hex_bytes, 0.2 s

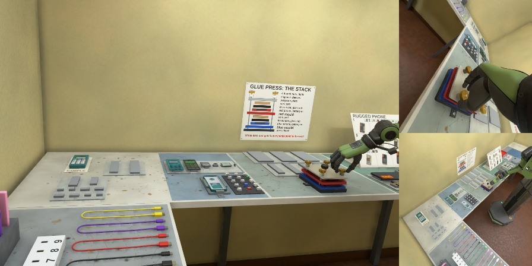R 619 388 1167, -3 93 36, -100 -2 -5, 34, tips 15 22 125, 21 71 125, 4 71 125, -13 71 122. Base. Camera 478, 2 23 97, 100 -7 0

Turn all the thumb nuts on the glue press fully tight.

8088028017D87A5776BE680081F8008007E88008007E08008007CD800800800800
